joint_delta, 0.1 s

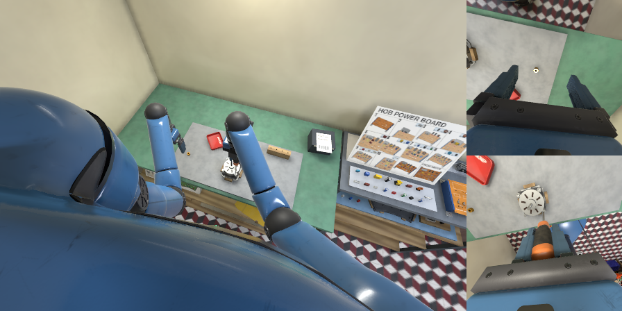R joints -48 31 79 0 -110 -136, 437 176 226, 0 0 -100, 7 -100 0, 30. L joints 40 11 99 0 -109 -34, 401 480 164, 0 0 -100, -10 99 0, 94. Torso joints 803. Base. Head 25 60. Camera 91 28 912, 45 21 -87, 43 -90 0

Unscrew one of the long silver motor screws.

R500500505501495725494 L500499501500500500500 B500500500 E499500
